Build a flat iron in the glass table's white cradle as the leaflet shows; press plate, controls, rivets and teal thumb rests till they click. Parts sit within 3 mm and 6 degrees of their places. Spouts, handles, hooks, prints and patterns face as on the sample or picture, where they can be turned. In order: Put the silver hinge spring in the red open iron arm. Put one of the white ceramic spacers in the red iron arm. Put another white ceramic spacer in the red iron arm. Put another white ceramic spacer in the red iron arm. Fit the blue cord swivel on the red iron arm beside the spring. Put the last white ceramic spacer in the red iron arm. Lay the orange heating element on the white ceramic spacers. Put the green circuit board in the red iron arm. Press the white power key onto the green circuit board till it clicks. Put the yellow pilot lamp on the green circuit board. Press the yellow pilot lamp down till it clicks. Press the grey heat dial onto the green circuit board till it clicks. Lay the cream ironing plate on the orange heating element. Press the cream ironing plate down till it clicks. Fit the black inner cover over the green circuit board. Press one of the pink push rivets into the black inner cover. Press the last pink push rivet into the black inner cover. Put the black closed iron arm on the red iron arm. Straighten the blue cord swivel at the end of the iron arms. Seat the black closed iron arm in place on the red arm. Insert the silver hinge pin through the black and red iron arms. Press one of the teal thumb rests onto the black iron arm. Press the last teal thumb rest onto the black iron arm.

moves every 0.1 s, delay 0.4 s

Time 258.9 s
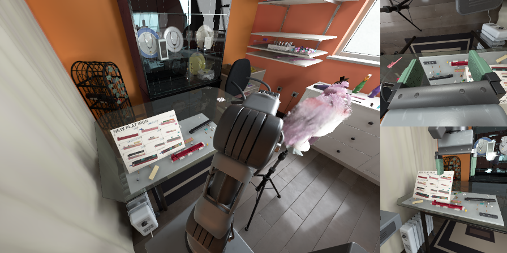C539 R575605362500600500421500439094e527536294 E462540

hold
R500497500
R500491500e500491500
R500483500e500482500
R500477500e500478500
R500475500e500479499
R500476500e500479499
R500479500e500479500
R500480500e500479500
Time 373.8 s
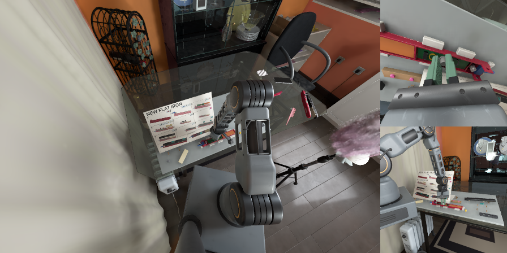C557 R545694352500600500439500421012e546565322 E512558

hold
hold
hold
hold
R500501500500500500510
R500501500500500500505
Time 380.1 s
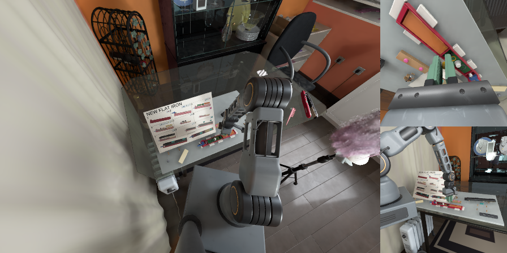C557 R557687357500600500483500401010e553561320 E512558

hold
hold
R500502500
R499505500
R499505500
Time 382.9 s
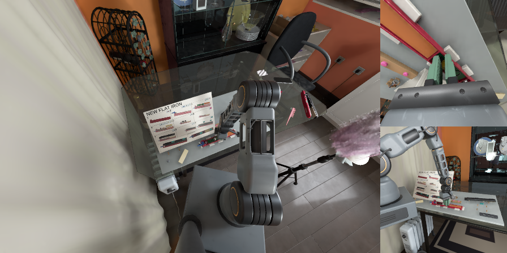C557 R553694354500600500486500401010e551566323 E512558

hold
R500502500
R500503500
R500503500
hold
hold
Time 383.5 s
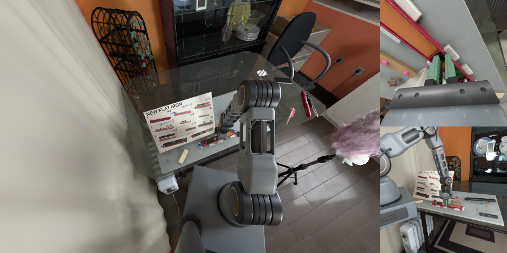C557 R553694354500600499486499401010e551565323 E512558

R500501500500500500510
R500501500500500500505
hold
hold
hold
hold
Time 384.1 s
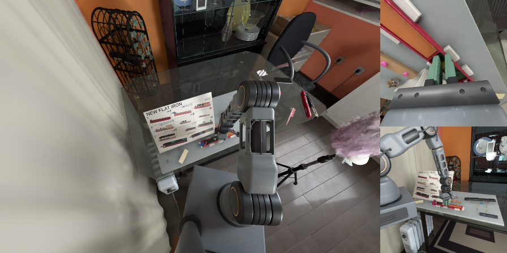C557 R553694354499600500486500401010e551566323 E512558

hold
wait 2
R500495500
R500491500
R500493500
hold
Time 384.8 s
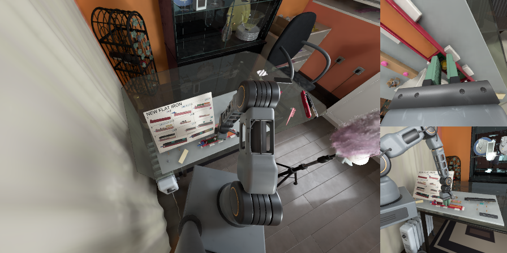C557 R553695354500600500486500401015e551566323 E512558

R500499500
R500499500500500500485
hold
hold
hold
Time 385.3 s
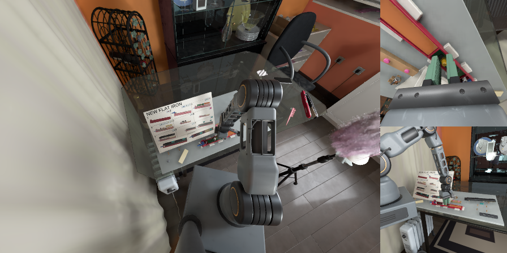C557 R553692354500600500486499401015e551564322 E512558

hold
hold
hold
hold
R500501500
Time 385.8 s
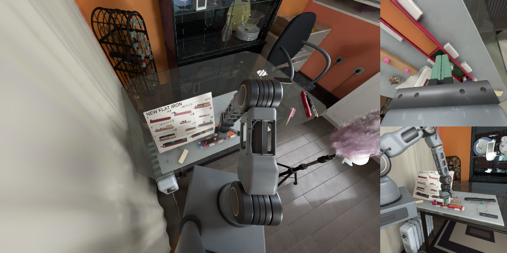C557 R553692354500600499486499401000e551564322 E512558

R500503500
R500504500
R500504500
hold
R500502500
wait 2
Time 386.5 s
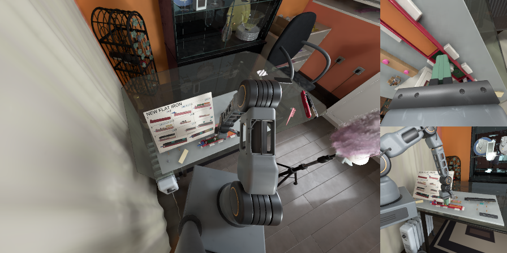C557 R553693354500600500486499401000e551564322 E512558

R500505500
R500507500
R500510500
R500513500
R500514499
R500513499
R500509499
R500506499
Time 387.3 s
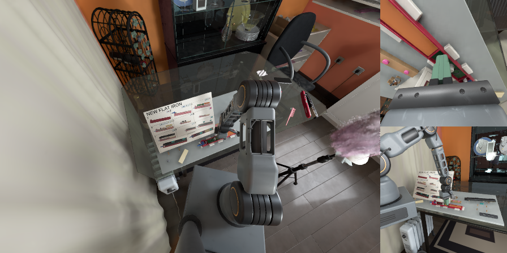C557 R553693355499600500486500401000e551565323 E512558

R500503499
R500501499
hold
hold
R500497500
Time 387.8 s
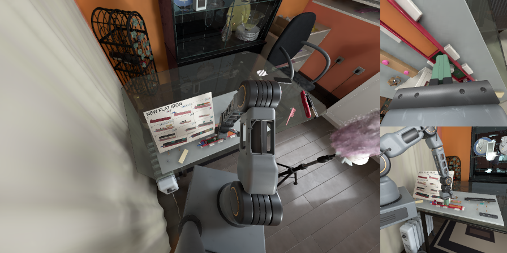C557 R553693354499600500486500401000e551565323 E512558

R500492500
R500488500
R498486498
R489484492500499500500
R478483484500499500540
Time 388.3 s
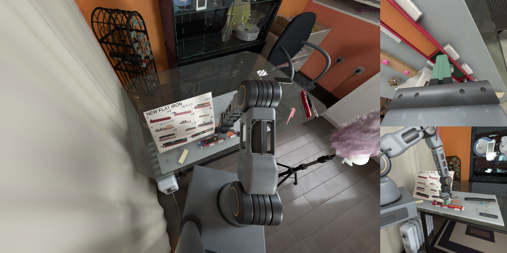C557 R553693354499600500486499401000e551564322 E512558

R465486474500498500540
R455491467500498500540
R450494465500498500540
R449494465500498500540
R447495466499498500540
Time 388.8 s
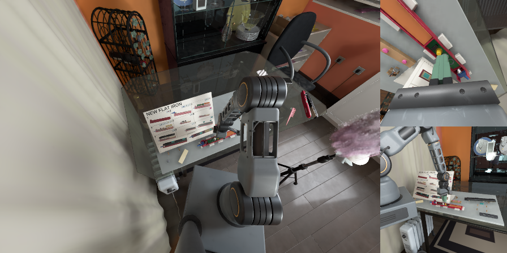C557 R548685350500600500487500401000e548557317 E512558

R445497469499498501540
R443500472500498501537
R442501476500498500500
R441503480500498500500
R440505483499498501500
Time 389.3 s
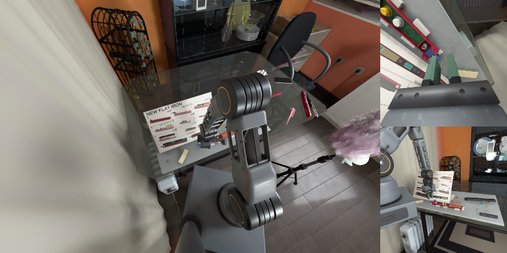C557 R522681332500600500491500400022e530550308 E512558

R439507485499498501500
R440507487500498501500
R447507488500498501500
R459508491
R476511495
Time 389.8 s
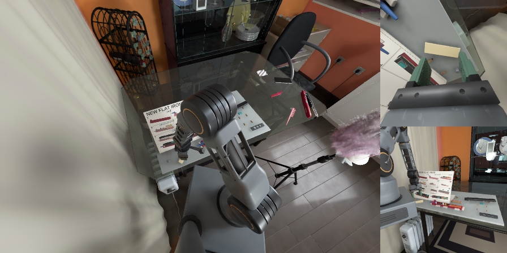C557 R491682320500600500495500400059e510552298 E512558

R491512499
R498508500
hold
hold
hold
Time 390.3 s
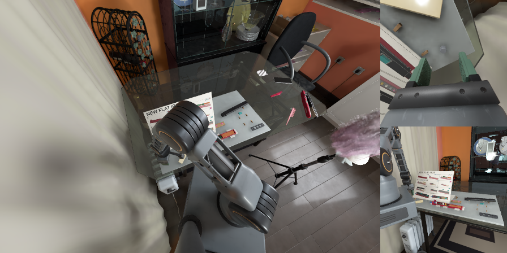C557 R467686314500600500497500400059e497560292 E512558

R500504501500500500470
R499509501
R499514500
R499516500
R499514500
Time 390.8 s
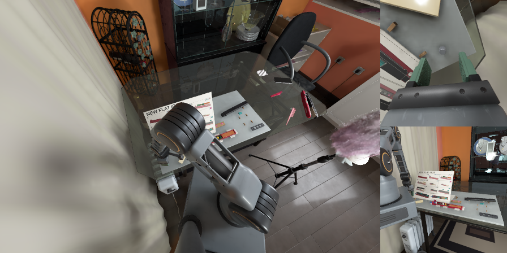C557 R466688314500600500497500400059e496562293 E512558

R500509500
R500505500
hold
hold
R501500500500500500471
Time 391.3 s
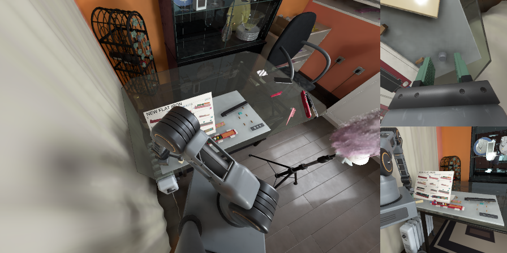C557 R466696315500600500497500400037e493567295 E512558

hold
hold
hold
hold
hold
hold
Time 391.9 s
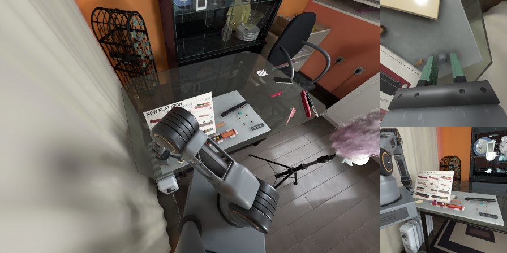C557 R466696315500600500497500400029e493568295 E512558

hold
R500494500
R500487500
R501476501
R506469503
R524475512500501499500
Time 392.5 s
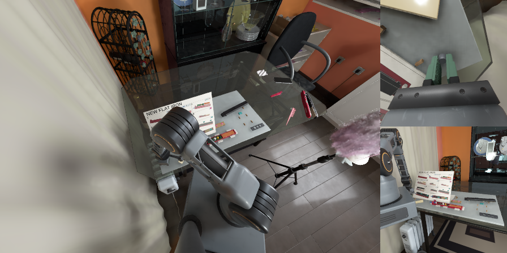C557 R466696315500600500497500400014e493568295 E512558

R542488521500502499500
R552496526500502500500
R554499527500502500500
R554501527500502500500
R554501527500503499500
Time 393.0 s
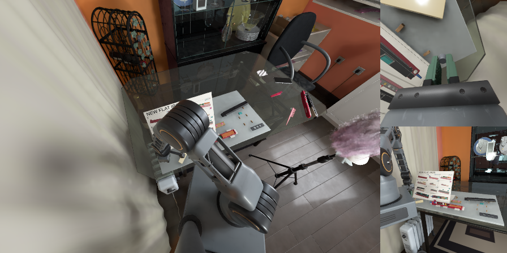C557 R470685317500600500497500400014e499559294 E512558

R555500527500503499500
R555500527500503500500
R554501527
R554501527501502499500
R552501525501503499500
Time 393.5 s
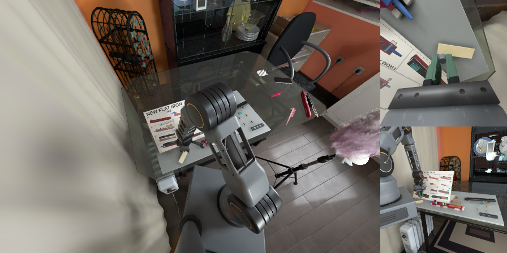C557 R499684331500600499493499400014e516555305 E512558

R548502524
R534509517500501499500
R519517510500501499500
R508518505
R503514502
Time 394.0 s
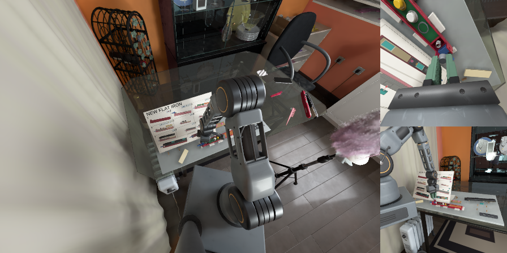C557 R528684345499600500488500401014e535555314 E512558

R500508500
hold
R500500500
hold
hold
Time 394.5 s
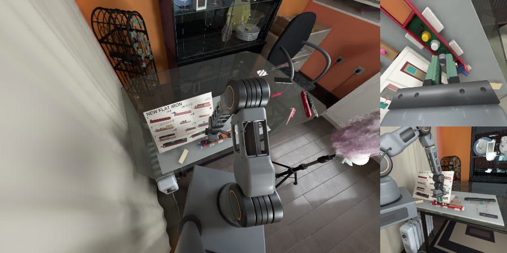C557 R538691350500600499486499401014e541562320 E512558

R499502500
R499505500
R500506500
R500505500
R500504500
R500503500
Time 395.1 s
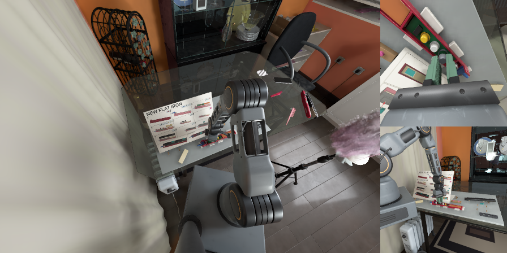C557 R538692350500600500486500401014e540563321 E512558

R500502500
hold
hold
R500504500
R500507500
R500510500
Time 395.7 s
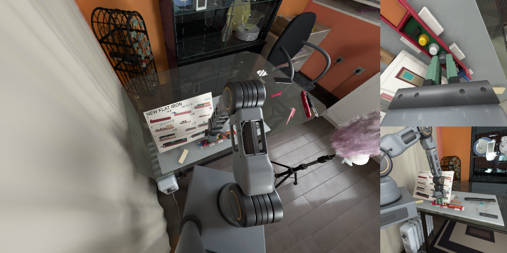C557 R538694350500600500486500401014e540565322 E512558

R500512500
R500513500
R500512500
R500509500
R500506500
R500503500
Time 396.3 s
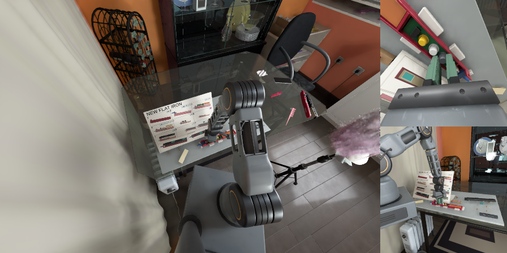C557 R538695351500600500486500401014e540565323 E512558

R500501500
hold
hold
R500501500500500500510
R500501500500500500507
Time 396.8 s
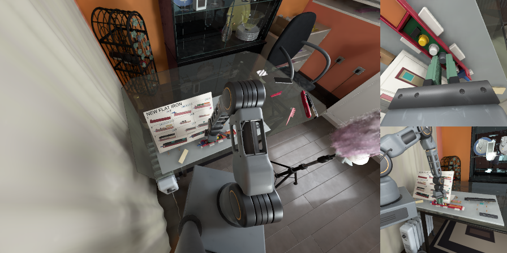C557 R538694350500600500486500401013e540565322 E512558

hold
hold
hold
hold
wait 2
R500496500
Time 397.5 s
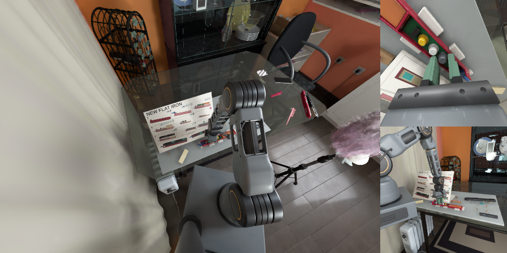C557 R538695350500600500486500401020e540565322 E512558

R500491500
R500492500
hold
R500500500
R500500500500500500479
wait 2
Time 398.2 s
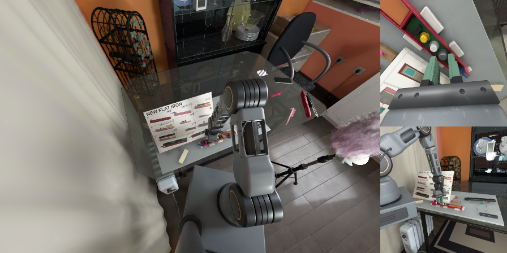C557 R537692350500600500486500401020e540563321 E512558

hold
hold
hold
hold
hold
R500501500
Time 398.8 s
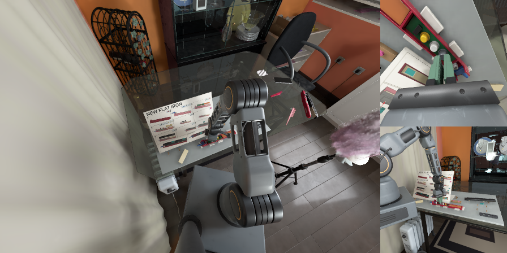C557 R537692350500600500486500401002e540563320 E512558

R500503500
R500504500
R500504500
hold
R500501500
hold
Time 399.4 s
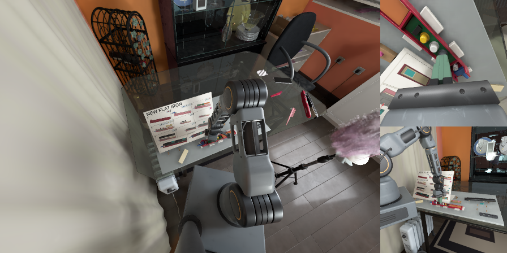C557 R537693350500600500486500401000e540563321 E512558

hold
R500504500
R500507500
R500510500
R500513500
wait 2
R500510499
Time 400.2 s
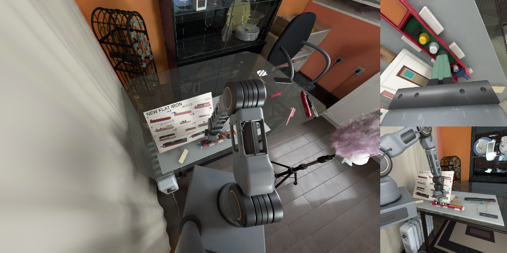C557 R537694351500600500486500401000e540564322 E512558

R500507499
R500504500
R500502500
hold
R500502500
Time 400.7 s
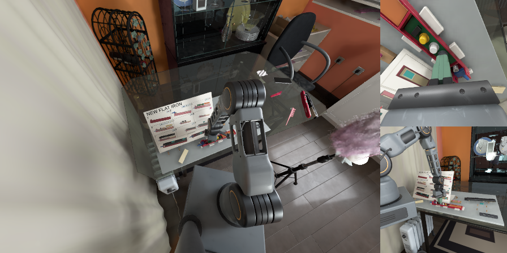C557 R537694351501600500486500401000e540564322 E512558

hold
hold
R500497500
R500492499
R500488499
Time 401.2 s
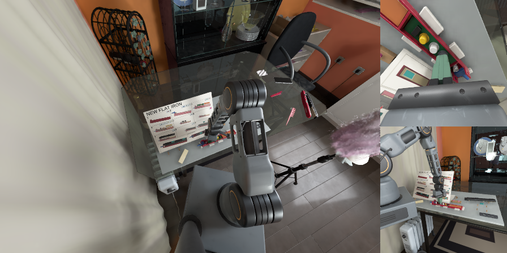C557 R537693350500600500486500401000e540564321 E512558

R499486498500498500500
R493483491500492500500
R485482481500484500540
R477486472500477500540
R472491466500471500540
R468494466499469500540
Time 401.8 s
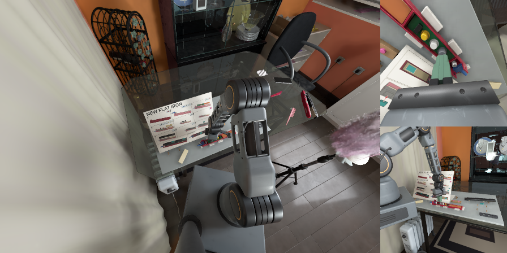C557 R537689350500600500487500401000e540560319 E512558

R465496468499468501540
R462500473500468501540
R460504479500469500540
R456507485499468500534
R454509489499468501500
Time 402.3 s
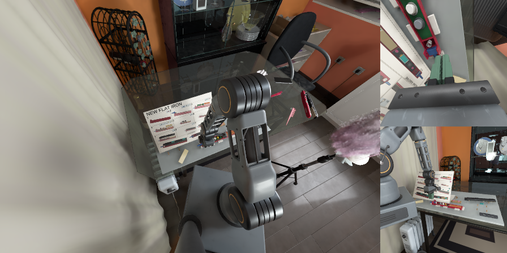C557 R525682335501600500531500405007e532552309 E512558

R457511491500471501500
R463512493500476500500
R478512496500486500500
R492512499
R499508500
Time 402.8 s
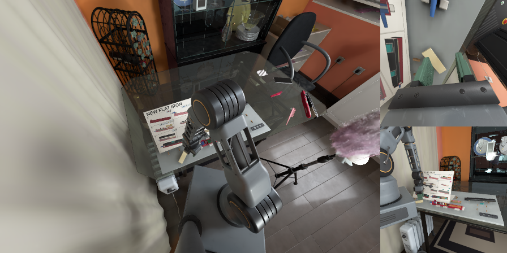C557 R502684324500600500580499439052e516553303 E512558

hold
hold
hold
R501501500501500504477
R500502499502500508500
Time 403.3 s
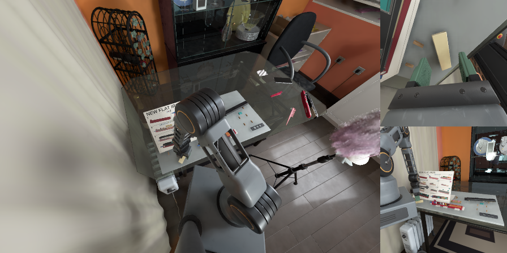C557 R492690322501600500591499460059e508559303 E512558

R500501499502500508500
R500500500502500505500
R500500501502500503500
hold
R501500501500500501500
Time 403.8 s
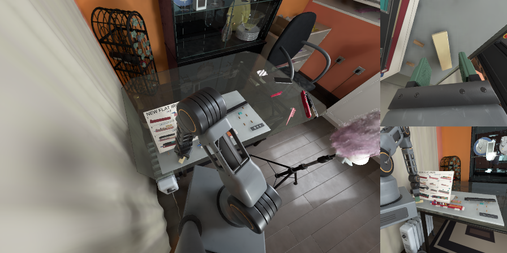C557 R492690322493600502591507459058e509559303 E512558

hold
R500500500
hold
hold
R501500500504498498500
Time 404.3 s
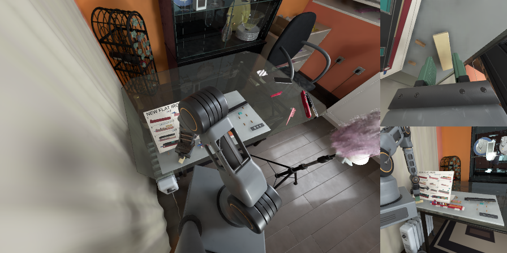C557 R492690323490599504591511459036e510558304 E512558

R503501500509496496500
R504502501510496497500
R503502502507498501500
R501501500504500506500
R499501498500501509500
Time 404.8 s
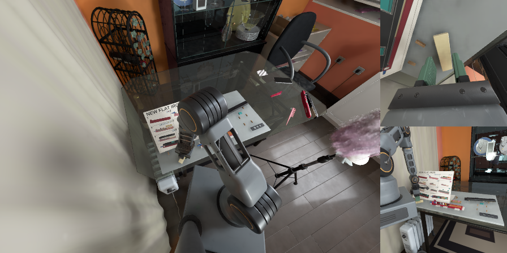C557 R493690322491599507592511462036e509558303 E512558

R499501497498502511500
R500502497496503511500
R500502497495503510500
R500501498496502507500
R500500499
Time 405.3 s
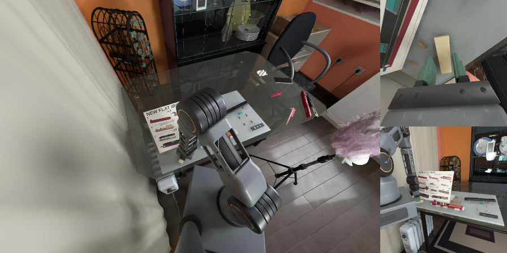C557 R493691323485598515591520464036e509559303 E512558

hold
hold
hold
R500502500
R499505501500499501500
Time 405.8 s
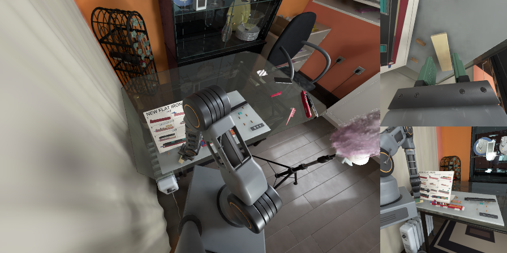C557 R493692321473596511587529460036e512560307 E512558

R498508501
R499509501
R498508501
R498506501
R499504501
hold
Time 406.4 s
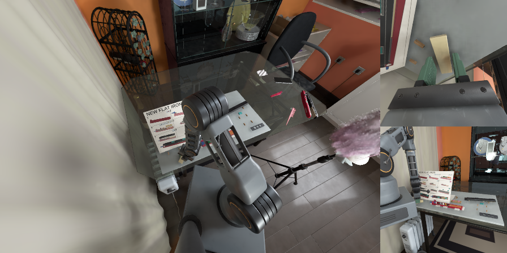C557 R492694322472596510587529460036e511562308 E512558

R500500500
R500500500500500500464
hold
hold
hold
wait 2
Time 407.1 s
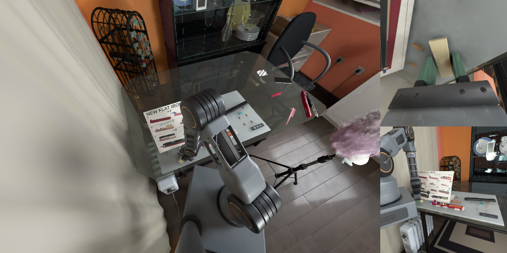C557 R492696322472596510587529460035e510564309 E512558

hold
hold
R500495500
R501488500500500499500
R507478500503499496500
R515472501505499493500
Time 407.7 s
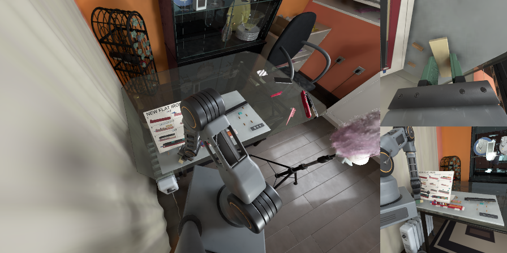C557 R492696322472596510587529460027e510564310 E512558

R529476507504504491500
R543484514501511491500
R550491519497515492500
R551494521495516493500
R550495523495517494500
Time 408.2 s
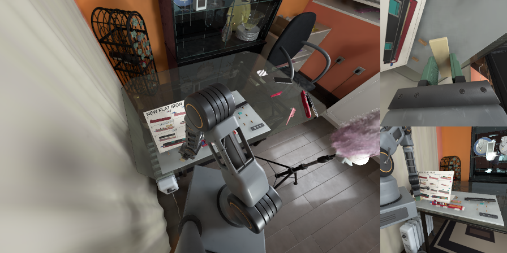C557 R497687323479597515589525462027e513556305 E512558

R551496525495518496500
R550498527495518498500
R549500529496517500500
R547502530497516500500
R547503530498515499500
